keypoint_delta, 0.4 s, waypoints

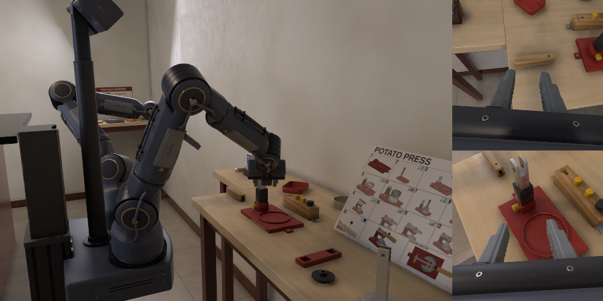R 119 349 1207, 4 64 77, 100 1 -6, 48. L -121 280 1515, 75 64 15, 20 0 -98, 31. Base. Camera 500, 0 20 98, 100 2 0

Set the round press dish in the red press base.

R446462418591502505572501444 L500500500500500500500500500 B500500500
